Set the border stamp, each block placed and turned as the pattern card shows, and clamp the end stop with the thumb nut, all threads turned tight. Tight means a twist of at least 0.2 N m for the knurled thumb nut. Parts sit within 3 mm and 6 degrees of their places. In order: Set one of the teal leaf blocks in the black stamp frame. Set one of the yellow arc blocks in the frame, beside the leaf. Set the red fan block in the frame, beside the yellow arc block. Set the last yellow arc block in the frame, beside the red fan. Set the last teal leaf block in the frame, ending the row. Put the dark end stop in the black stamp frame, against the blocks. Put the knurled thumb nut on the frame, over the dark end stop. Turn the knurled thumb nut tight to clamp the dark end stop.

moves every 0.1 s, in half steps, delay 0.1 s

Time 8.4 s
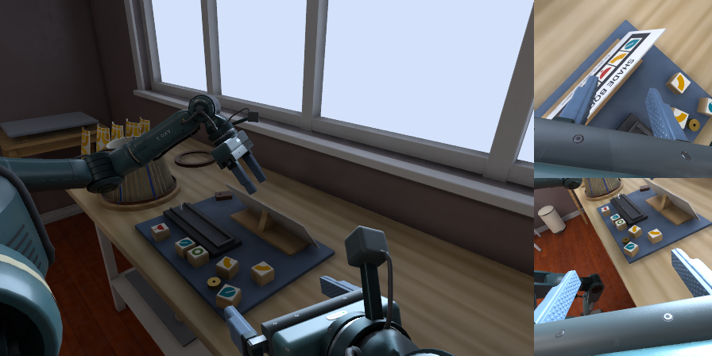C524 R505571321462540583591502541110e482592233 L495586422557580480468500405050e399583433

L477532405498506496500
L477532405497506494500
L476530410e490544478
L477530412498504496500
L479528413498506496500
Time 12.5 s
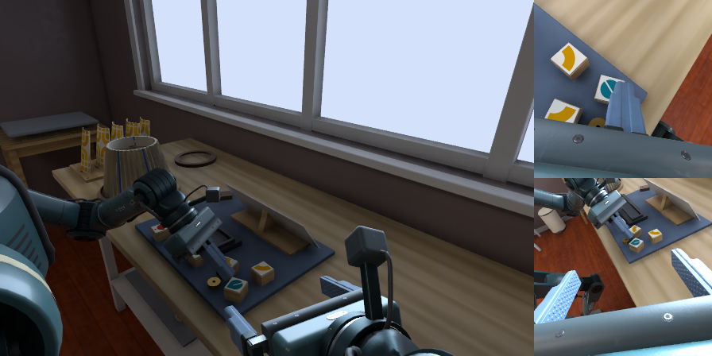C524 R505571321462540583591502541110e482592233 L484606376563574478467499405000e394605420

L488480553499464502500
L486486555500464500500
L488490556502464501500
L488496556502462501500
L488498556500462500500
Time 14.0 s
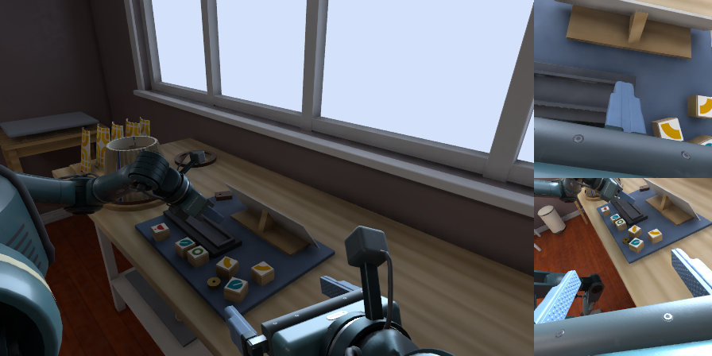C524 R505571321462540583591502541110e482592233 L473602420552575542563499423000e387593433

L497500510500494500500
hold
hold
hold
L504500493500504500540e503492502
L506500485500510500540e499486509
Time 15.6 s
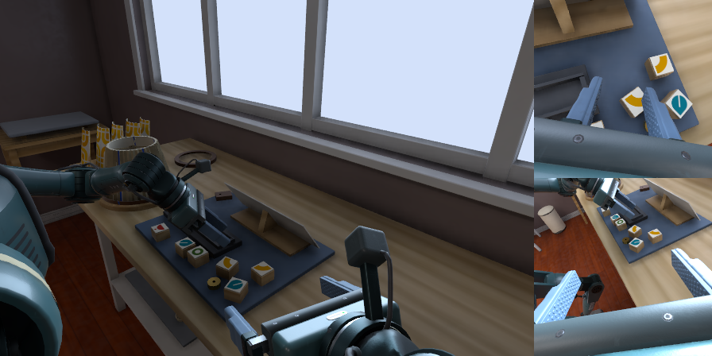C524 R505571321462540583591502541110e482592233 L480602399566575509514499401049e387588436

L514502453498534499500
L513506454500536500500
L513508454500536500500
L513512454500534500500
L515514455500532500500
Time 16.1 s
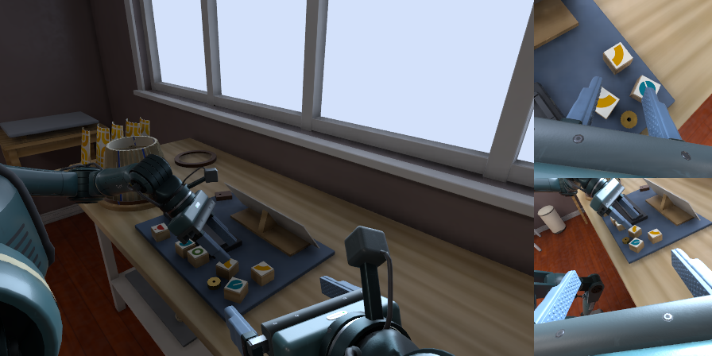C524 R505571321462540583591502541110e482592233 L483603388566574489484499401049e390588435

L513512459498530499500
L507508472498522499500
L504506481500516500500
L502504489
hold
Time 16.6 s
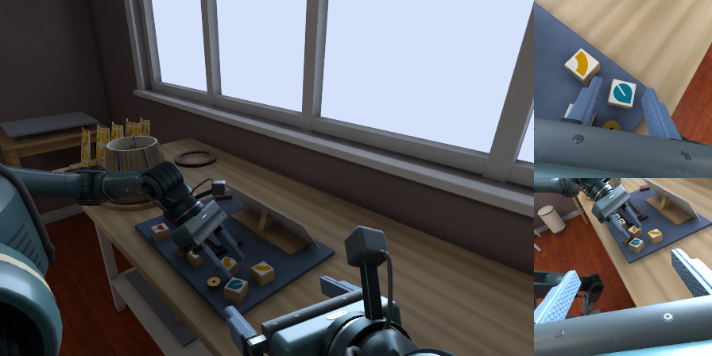C524 R505571321462540583591502541110e482592233 L486606378562574473461499408049e393589433

L500500500
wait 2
L503506499
L504516498
L505526496
L507532495
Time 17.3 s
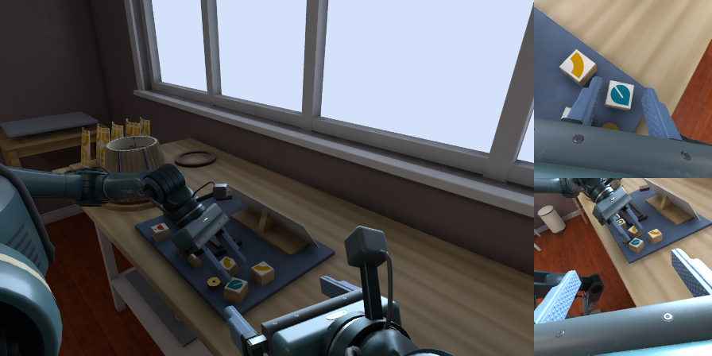C524 R505571321462540583591502541110e482592233 L486607378562574473461499408049e393589433

L505532496
L502530497
L501522498
L503514499
hold
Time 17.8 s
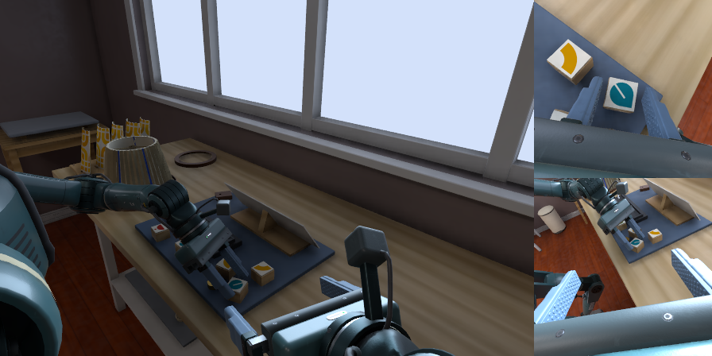C524 R505571321462540583591502541110e482592233 L488615377562574473461499408049e392593431

hold
L500500500500500500460
L500500500500500500460
L500500500500500500460
L500500500500500500464
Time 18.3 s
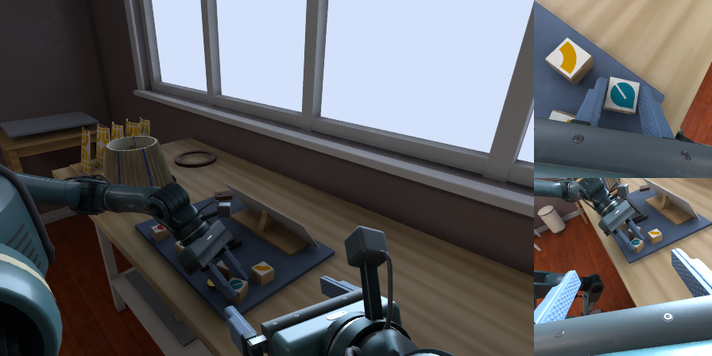C524 R505571321462540583591502541110e482592233 L488616377562574473461499408036e392593431

L500498500
L500490500
L500480500
L498466503500498500500
L497456510500494500500
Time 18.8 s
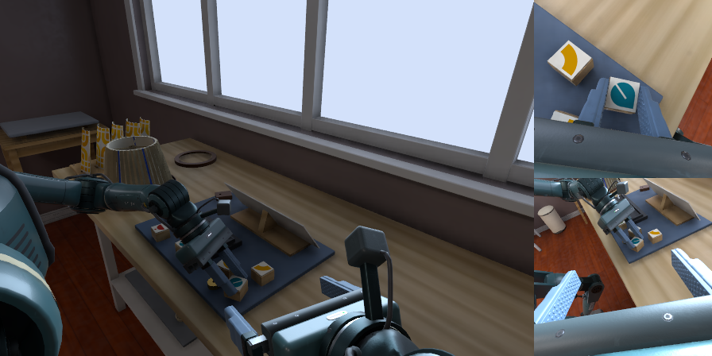C524 R505571321462540583591502541110e482592233 L488613377562574473461499408035e393592431

L493458524500484500500
L489468535500474500500
L488474544500468500500
L486480547500466500500
L485486549500464500500
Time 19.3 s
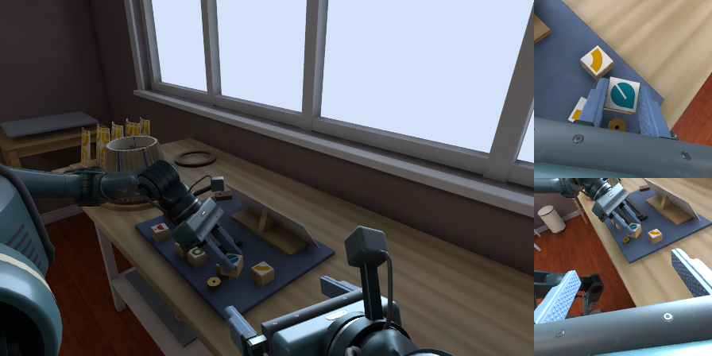C524 R505571321462540583591502541110e482592233 L485604385566574486481499402035e391589434

L484490551500464500500
L483494548502464501500
L483498548502464501500
L485500549500464500500
L485500549500464500500
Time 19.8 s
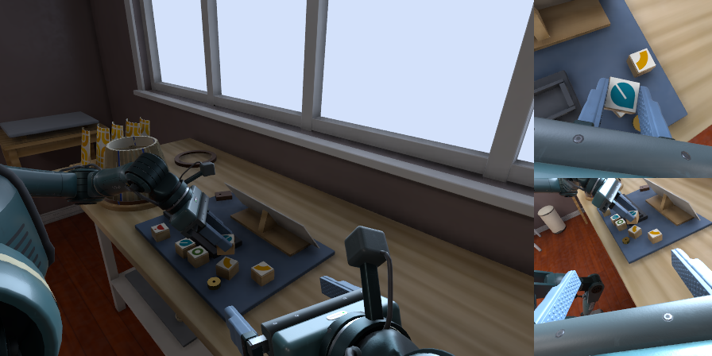C524 R505571321462540583591502541110e482592233 L480602399566574509515499401035e388589435

L483500548500464500500
L483502548500464500500
L485502549502464501500
L485502549502464501500e500492504
L484500546500466500500e501480510
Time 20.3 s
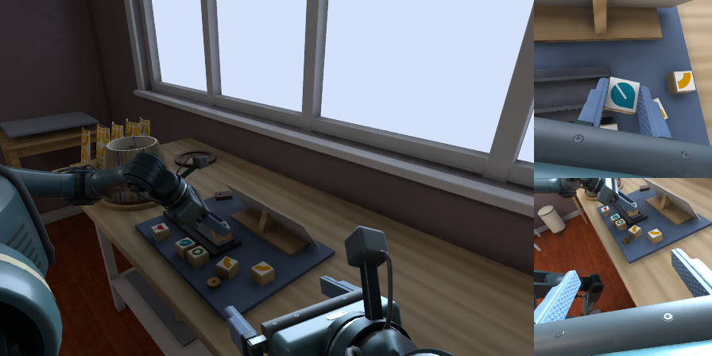C524 R505571321462540583591502541110e482592233 L476602412559574531547499412035e387589436

L485500545500468500500e499474513
L490500533500476500500e501476510
L493500519500486500500e503480506
L495502509500492500500
hold
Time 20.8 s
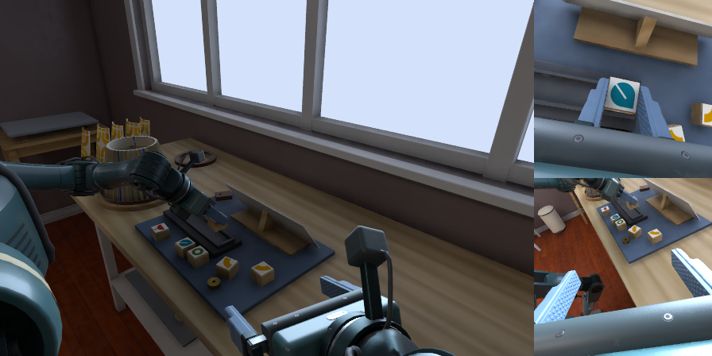C524 R505571321462540583591502541110e482592233 L473602421551574543566499425035e387584438

L500500500
hold
hold
L501504498499502502500
L504512498
L504524498
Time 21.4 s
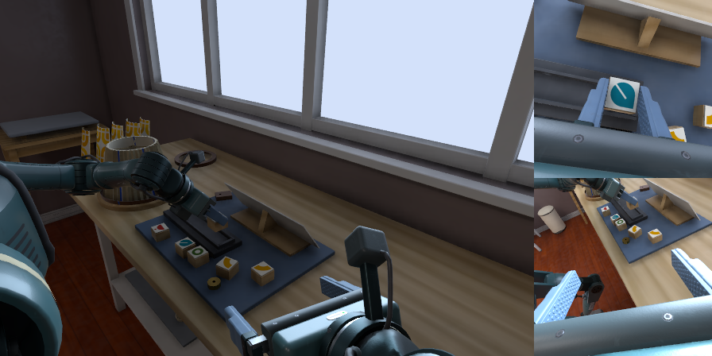C524 R505571321462540583591502541110e482592233 L473603421550575543566499425035e387584438

L505530496
L503530495498500499500
L502528497
L502522497
L502516497
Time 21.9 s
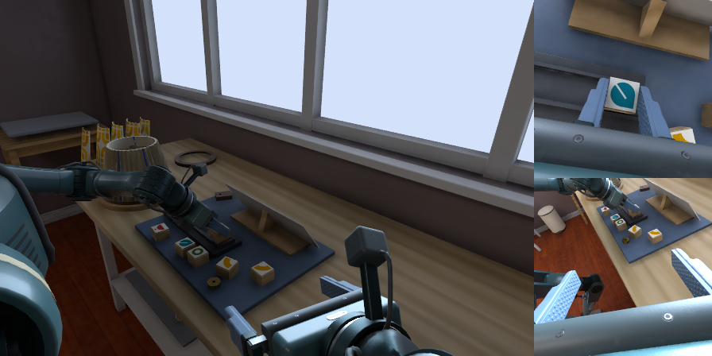C524 R505571321462540583591502541110e482592233 L474611420551575543566498425035e386588437

L503508495
hold
L504500498
hold
hold
L501500498500500500510
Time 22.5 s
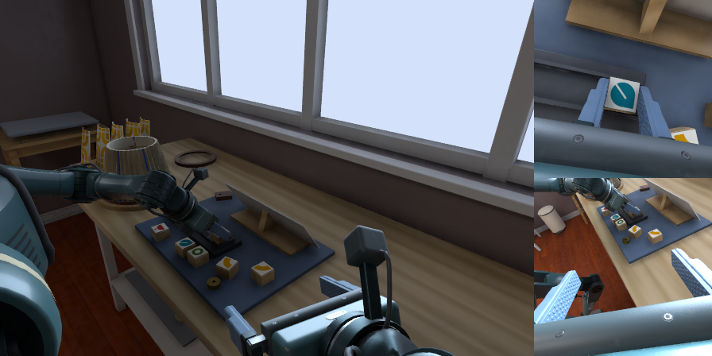C524 R505571321462540583591502541110e482592233 L475612420550575543566499425035e386588436

L501500498500500500507
hold
L502500501
L502496501
L500488500500502500500
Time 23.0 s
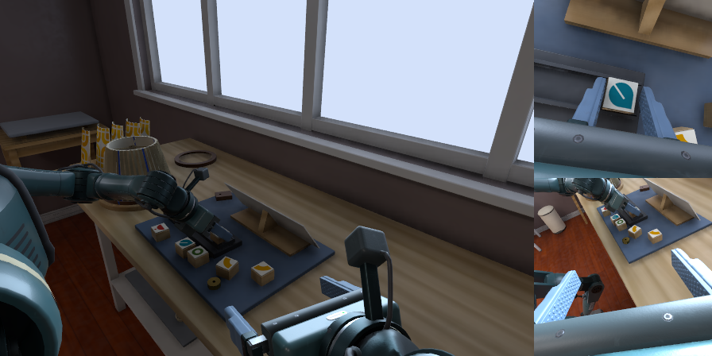C524 R505571321462540583591502541110e482592233 L475612419550575543566499425042e387588436

L502478497500506500507
L506470494500510500500
L510470487500518500500
L515478483500528500500
L517486480498534499500
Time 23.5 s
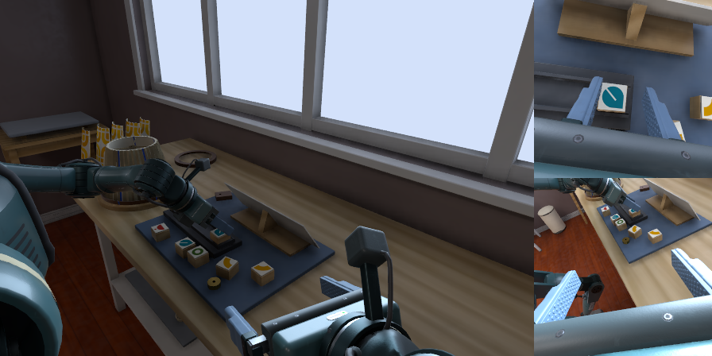C524 R505571321462540583591502541110e482592233 L477605417556575536555499416049e387585438

L519488476498536499500
L519488476500536500500
L519490479500536500500
L519492479500534500500
L519496476501534498500
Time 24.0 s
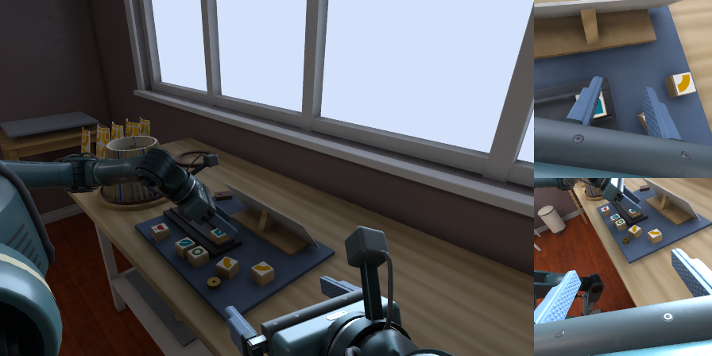C524 R505571321462540583591502541110e482592233 L482602411564575515524499403049e385582439

L519498476499536497500
L518500478498536499500
L519500479500536500500
L520500477500536500500
L519500476500536500500
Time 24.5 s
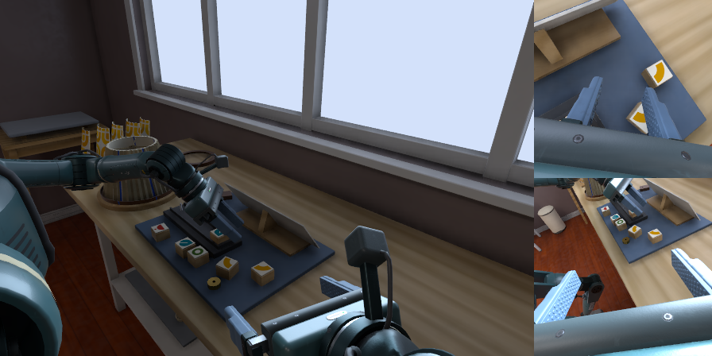C524 R505571321462540583591502541110e482592233 L487602404566574493490499400049e386581440

L519500476500536500500
L519502476500536500500
L518504478500536500500
L518506478500538500500
L519506476498538499500
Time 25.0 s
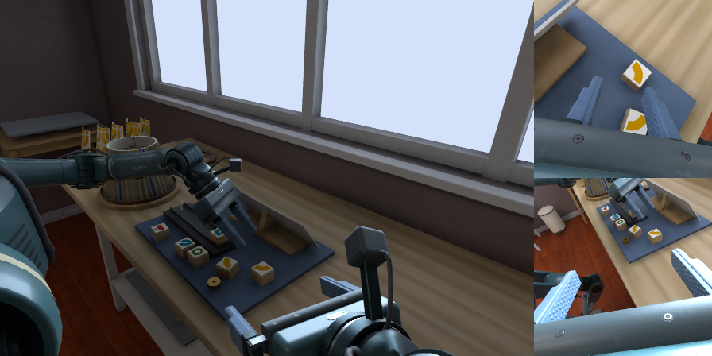C524 R505571321462540583591502541110e482592233 L492602399561574473461499408049e389580439

L519508476498536499500
L519510476501536498500
L518510478501534498500
L517510480500532500500
L513508482500528500500
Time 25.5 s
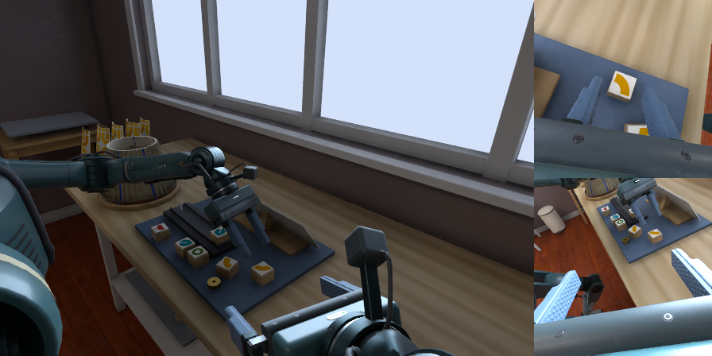C524 R505571321462540583591502541110e482592233 L497605392548574452430499428049e400580434

L510506487500520500500
L506502494500510500500
hold
L500500500
hold
hold
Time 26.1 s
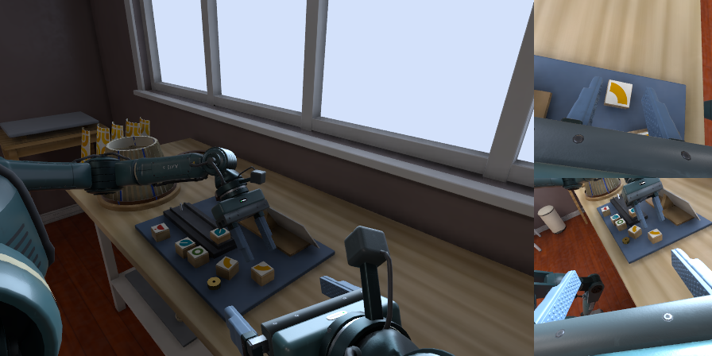C524 R505571321462540583591502541110e482592233 L499606390543574448424499435049e403580432

L501508498
L504516498
L506526494
L504532493
L504532493
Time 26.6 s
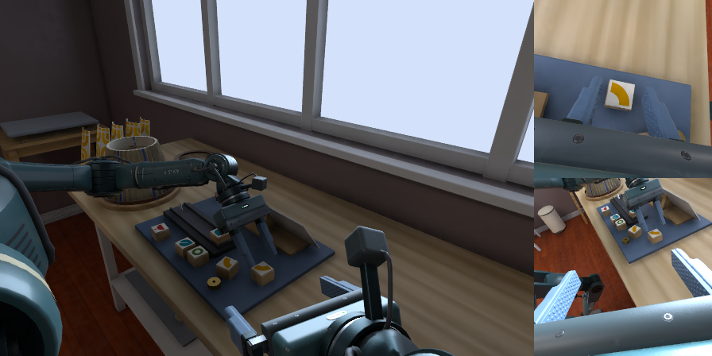C524 R505571321462540583591502541110e482592233 L500611389543574448424499435049e403583431

L503528495501500498500
L502522497
L500514500
hold
hold
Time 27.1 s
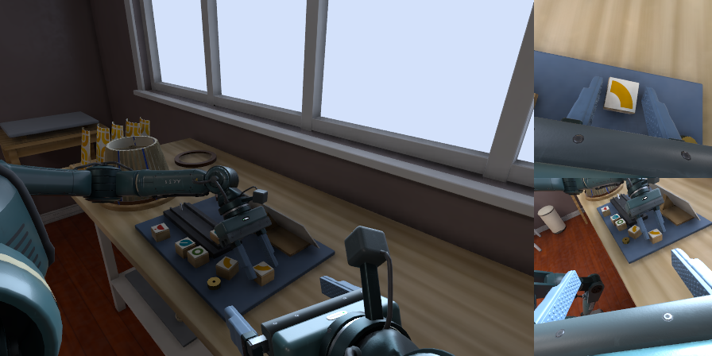C524 R505571321462540583591502541110e482592233 L500616388544574448424500435049e403585430

L500500500500500500460
L500500500500500500460
L500500500500500500460
L500500500500500500460
hold
hold
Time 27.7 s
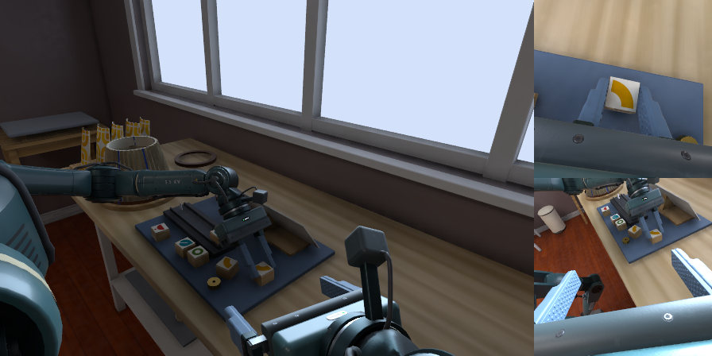C524 R505571321462540583591502541110e482592233 L500616388544574448424500435035e403585430

L500498500
L500490500
L500478500
L498464503500496500500
L495458509500490500500
L488462516500482500500
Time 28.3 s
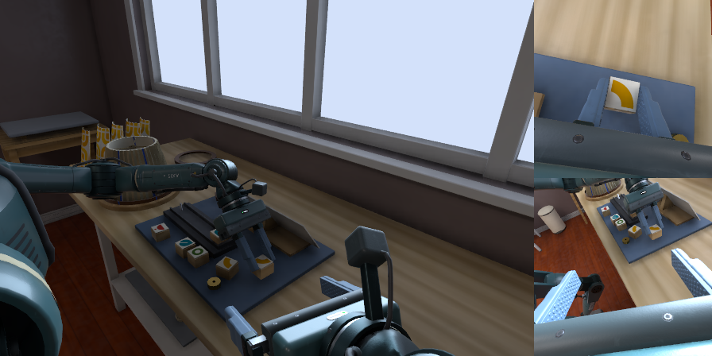C524 R505571321462540583591502541110e482592233 L500609389545574450426500433035e402582431

L481470524500474500500
L477480528500468500500
L473484530499464502500
L472486532499464502500
L474488533500464500500
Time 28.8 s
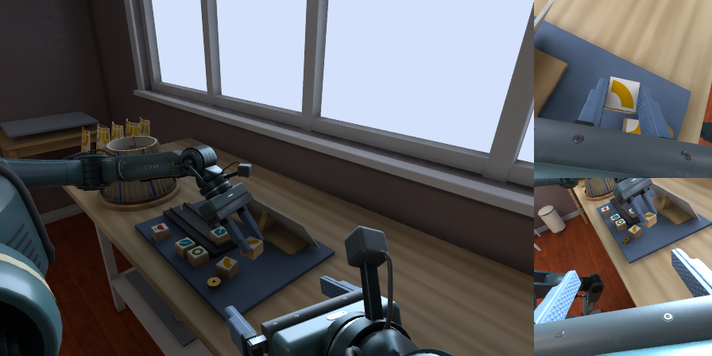C524 R505571321462540583591502541110e482592233 L493603397558574465449499414035e392580438

L474492533500464500500
L472494532500462500500
L472496532500462500500
L474498533500462500500
L474500533499464502500
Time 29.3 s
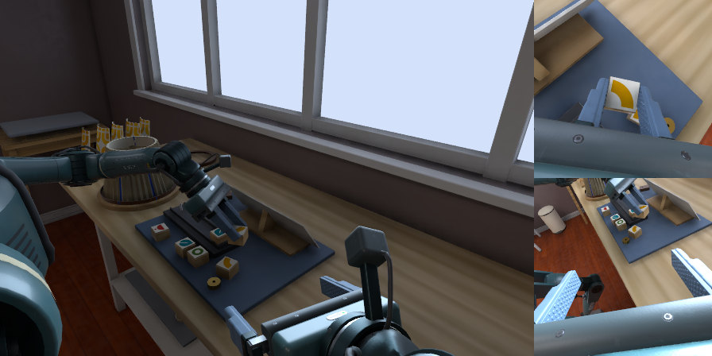C524 R505571321462540583591502541110e482592233 L486601406566574487482499402035e382579441

L474500533499464502500
L474500533502462501500
L471500534502462501500
L472500532500462500500e486496504
L474500533500462500500
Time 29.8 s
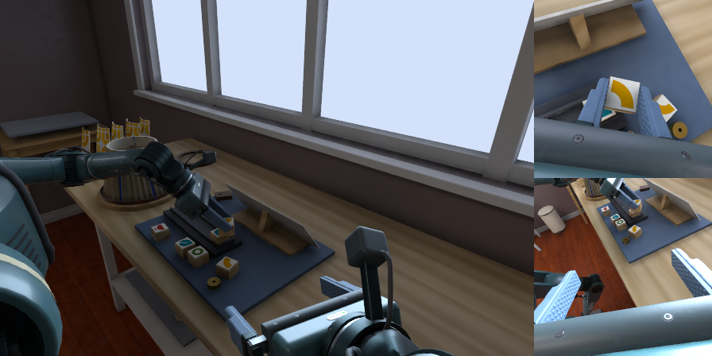C524 R505571321462540583591502541110e482592233 L479601414566574508514499401035e378580442

L474500533500464500500
L474500533500464500500
L472500532500464500500
L472502532501462503500
L475502531501464503500
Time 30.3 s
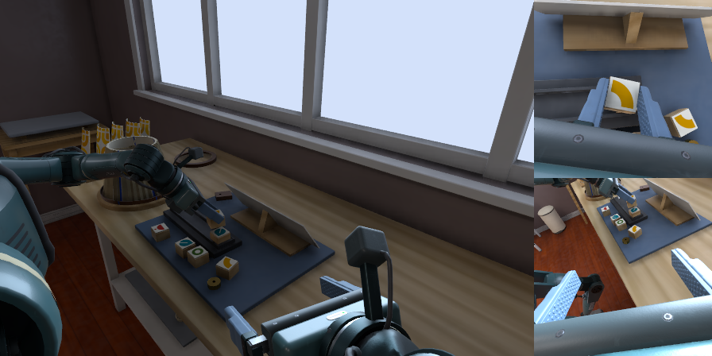C524 R505571321462540583591502541110e482592233 L471602424558575533550499413035e376580442

L477500528500468500500
L482500519500476500500
L487500514500484500500
hold
hold
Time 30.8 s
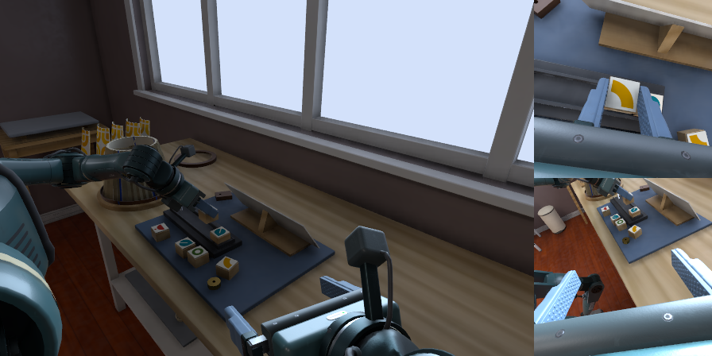C524 R505571321462540583591502541110e482592233 L466602429550575543566499425035e376581442

hold
L500504500
L499510502
L499520502
L499528502499500502500
L499532502
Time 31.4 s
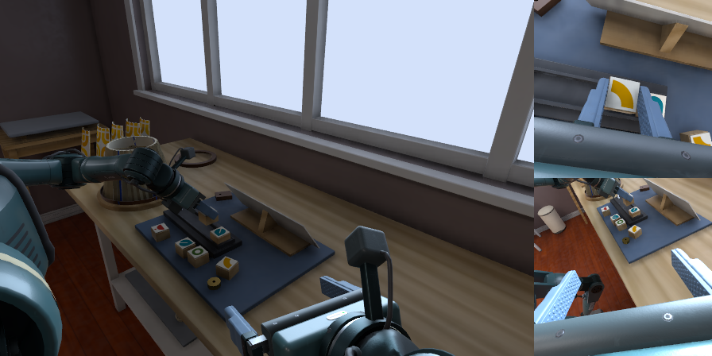C524 R505571321462540583591502541110e482592233 L466604429551575543566499425035e376582442

L500528500
L500522500
L500518500
L500514500
L500508500
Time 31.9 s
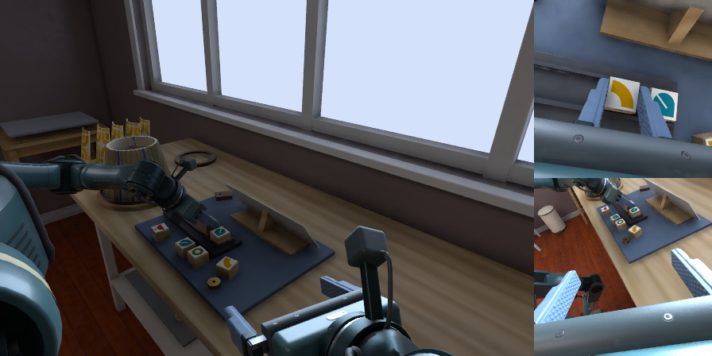C524 R505571321462540583591502541110e482592233 L466611429550575543566499425035e374585441

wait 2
L500500500
hold
L500500500500500500510
L500500500500502500507
hold
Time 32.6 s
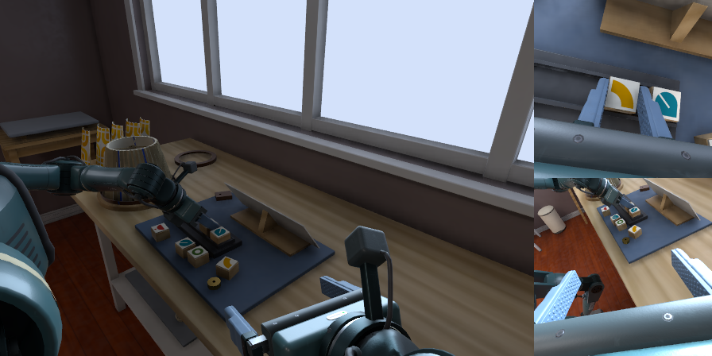C524 R505571321462540583591502541110e482592233 L466612429550575543566499425041e374585441

L500500500500500500500
hold
L500500500498500496500
L499498502492500493500
L497494501485500489500
L497494501481500484500
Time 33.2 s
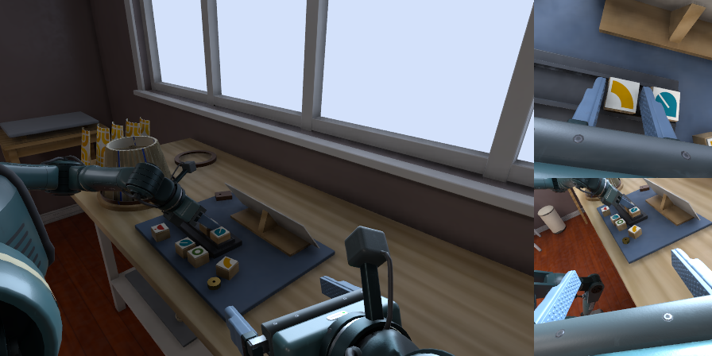C524 R505571321462540583591502541110e482592233 L466612430553575540565494425042e371585441

L499492502479500481500
L500492500477500480500
L501492498479500481500
L502496497485500486500e476498502
L507498492491500492500
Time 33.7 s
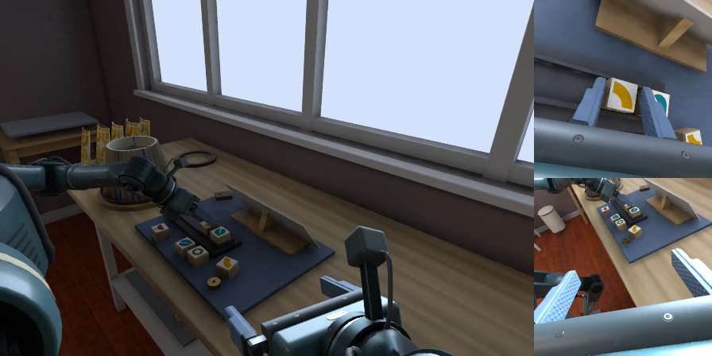C524 R505571321462540583591502541110e482592233 L466610429565572527563470428042e362586441

L511498490
L512500488498500499500
L509500489
L507500492
L506500494
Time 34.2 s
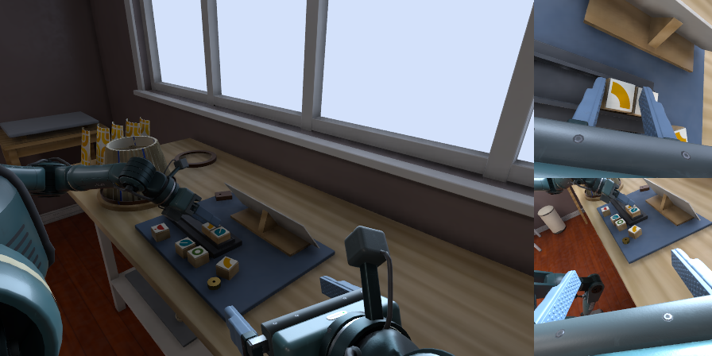C524 R505571321462540583591502541110e482592233 L468609427567570523561465429042e363587441

hold
hold
L496494500
L491488504498502503507
L479480508497504510500
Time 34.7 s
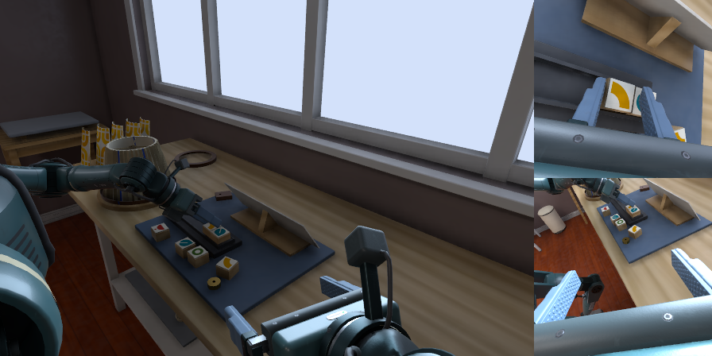C524 R505571321462540583591502541110e482592233 L468609427567570524562465429042e364587441

L466476510496504519500
L455476509494506526500
L451480504492508530500
L448488502491508534500
L448492502490508536500
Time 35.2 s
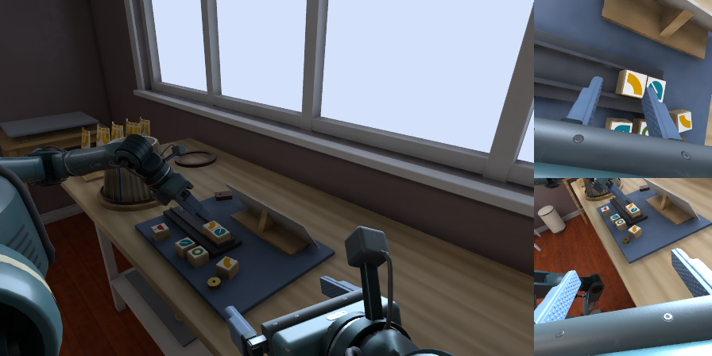C524 R505571321462540583591502541110e482592233 L457603428551584516564474427049e362578444

L450498503491508534500
L448502502491506534500
L448508502490504536500
L450510503490504536500
L451516501491502534500e505486503
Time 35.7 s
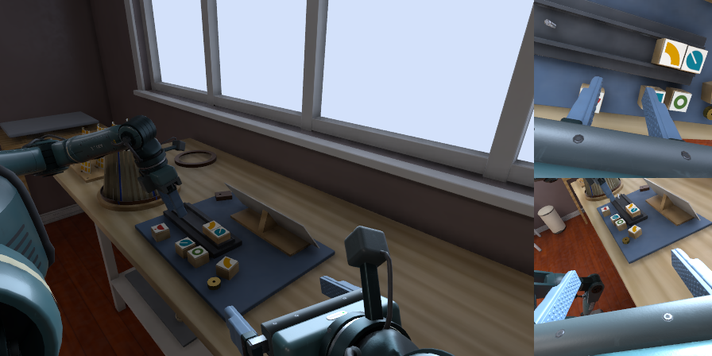C524 R505571321462540583591502541110e482592233 L443603429522598505565490425049e363573446

L455518501492502530500e500482504
L467516501494500522500e498484503
L478510501496496514500e501486503
L490506501498476508500e501488503
L497502501501452503500e498484503
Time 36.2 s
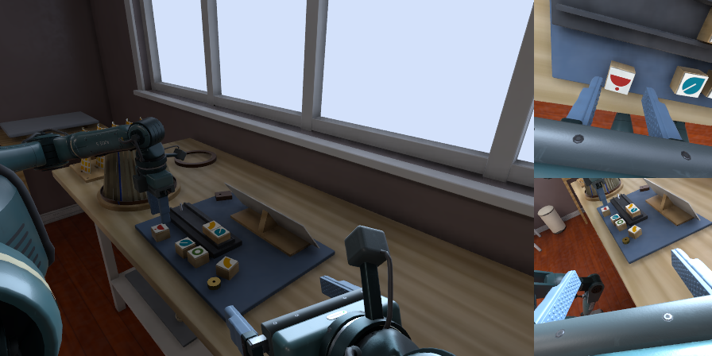C524 R505571321462540583591502541110e482592233 L434607429500600499568499427049e363569447

L500500500502428501500
L500498500500414500500
L500500500500408500500
L500500500502406501500e500500500
L501500498502406501500
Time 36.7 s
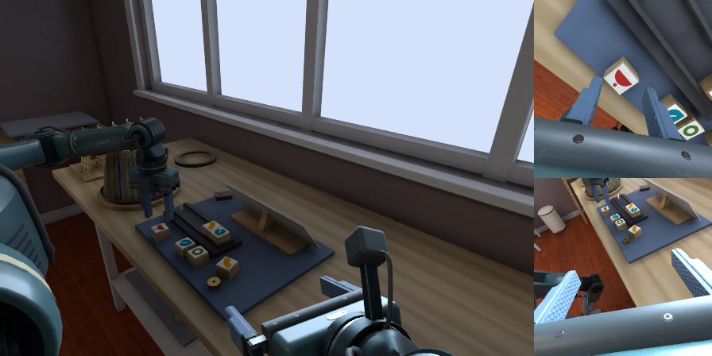C524 R505571321462540583591502541110e482592233 L434607429500600499600500491049e363568447

L501500498500406500500
L500500500500420500500
L499500502502438501500
L500500500502466501500
hold
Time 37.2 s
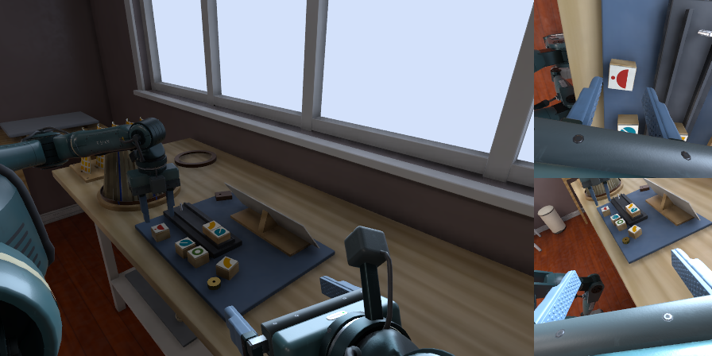C524 R505571321462540583591502541110e482592233 L434607429500600499583501556049e363569447

hold
hold
L500508500
L498516499499500497500
L497526501
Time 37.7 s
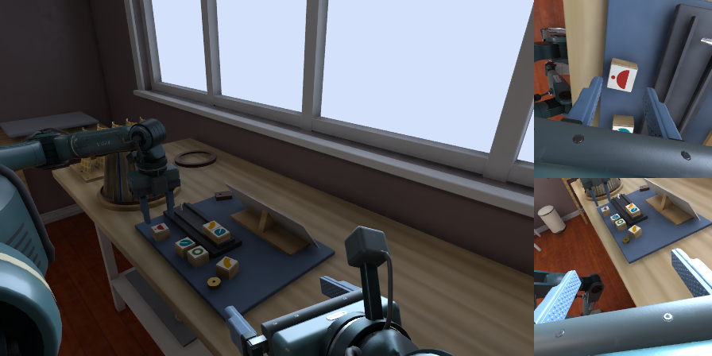C524 R505571321462540583591502541110e482592233 L434608429500600500580500560049e363570446

L497534501
L498534499
L497530501
L500520500
L500514500
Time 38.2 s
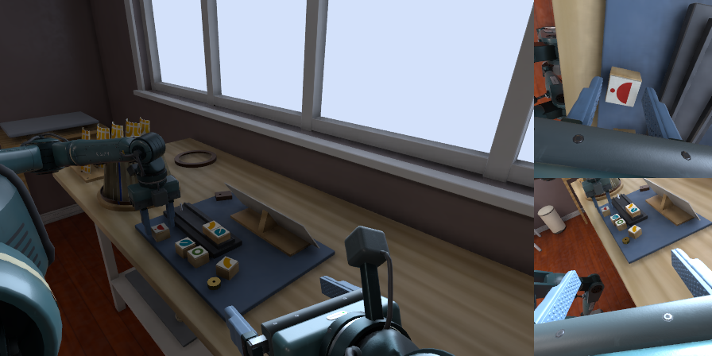C524 R505571321462540583591502541110e482592233 L433617429501600499580500560049e361573446

hold
hold
L500500500500500500460
L500500500500500500460
L500500500500500500460
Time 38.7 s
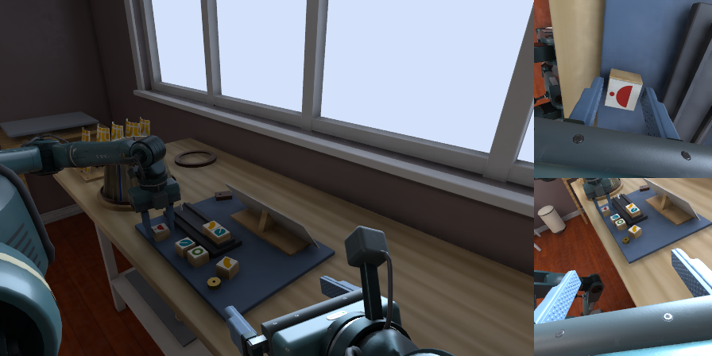C524 R505571321462540583591502541110e482592233 L433618429501600499580500560037e361573446

L500500500500500500463
L500498500
L500492500
L500482500
L504468500500502500500
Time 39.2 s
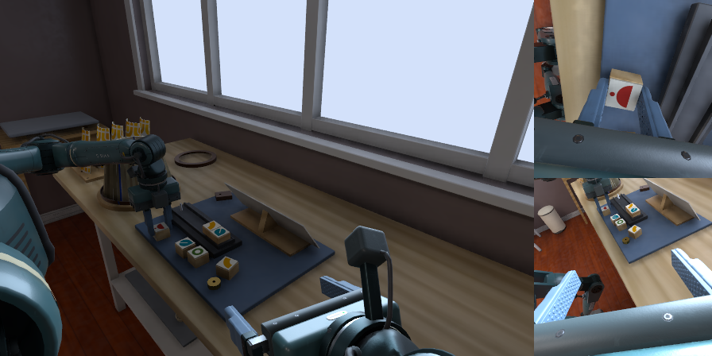C524 R505571321462540583591502541110e482592233 L433616429501600499580500560035e361573446

L512456503500504500500
L531450507500510500500
L550454510500518500500e551474504
L567468512500524500500e563464502
L577480515501528498500e571466498
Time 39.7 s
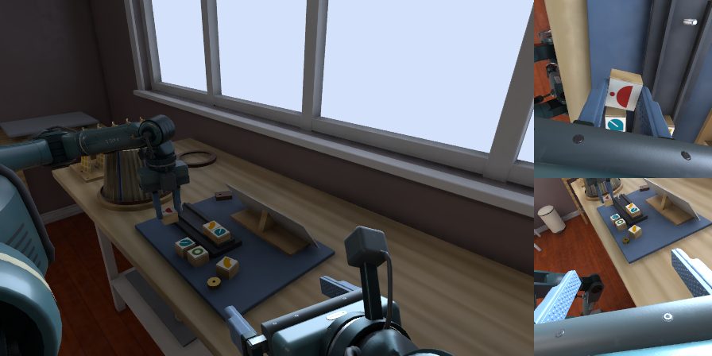C524 R505571321462540583591502541110e482592233 L444604431501600499587500549035e372566447

L577492515501528498500
L568500514501524498500
L550504510501518498500
L529504506500516500500
L514502504500530500500
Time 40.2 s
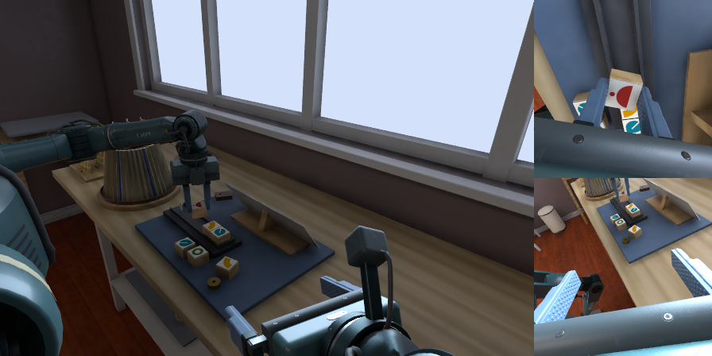C524 R505571321462540583591502541110e482592233 L459604434501600499595500530035e386564444

L504500500501552498500
L500498500501574498500
L497500501500592500500
L499500502500600500500
L500500500500600500500
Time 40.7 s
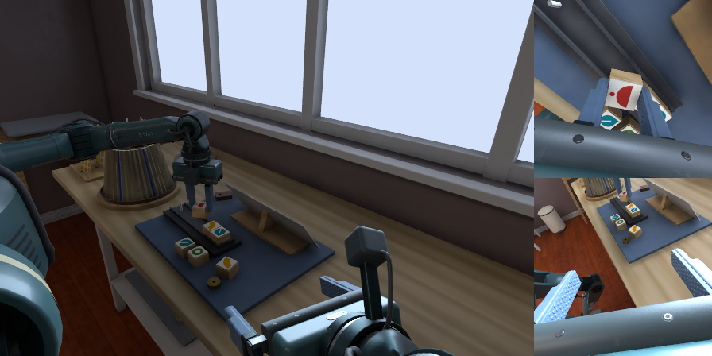C524 R505571321462540583591502541110e482592233 L460604434501600499592499460035e386563444

L500500500500600500500
L500500500500600500500
L500500500500600500500
L500500500500600500500
L500500500500602500500
